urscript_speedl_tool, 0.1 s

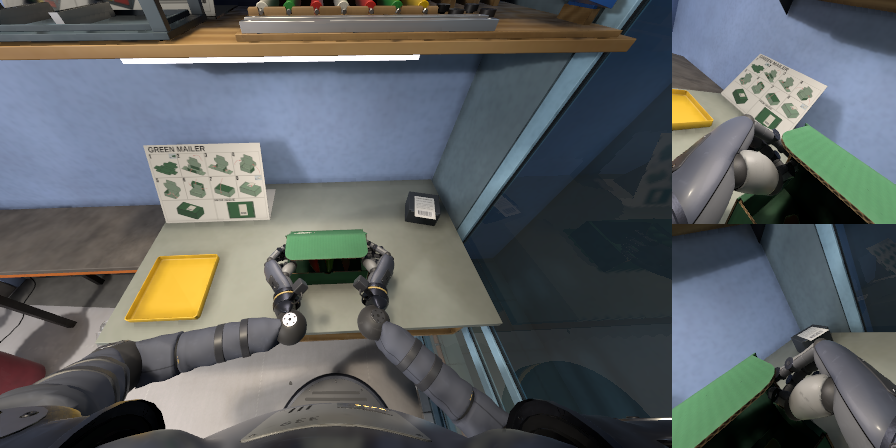R 90 562 375, -39 36 84, 84 -23 49, 0, tips 22 41 124, 29 59 128, 5 51 125, -12 46 120, -27 48 108. L -131 562 363, 30 36 88, 89 24 -40, 0, tips 21 -44 123, 23 -65 128, 3 -53 126, -12 -53 120, -28 -50 109. Base. Head 0 50. Camera 705, 0 77 64, 100 0 0

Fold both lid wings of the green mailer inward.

speedl(in_tool([-0.048, 0.000, -0.003, -0.09, 0.13, -0.01]), a=5) # right
rq_move(255) # right
set_thumb([0.000, 0.000, 0.000]) # right
set_index([0.000, 0.000, 0.000]) # right
set_middle([0.000, 0.000, 0.000]) # right
set_ring([0.000, 0.000, 0.000]) # right
set_little([0.000, 0.000, 0.000]) # right
speedl(in_tool([-0.045, -0.005, -0.009, 0.09, 0.06, 0.11]), a=5) # left
rq_move(255) # left
set_thumb([0.000, 0.000, 0.000]) # left
set_index([0.000, 0.000, 0.000]) # left
set_middle([0.000, 0.000, 0.000]) # left
set_ring([0.000, 0.000, 0.000]) # left
set_little([0.000, 0.000, 0.000]) # left
set_base([0.000, 0.000, 0.00])
set_head([0.00, 0.00])
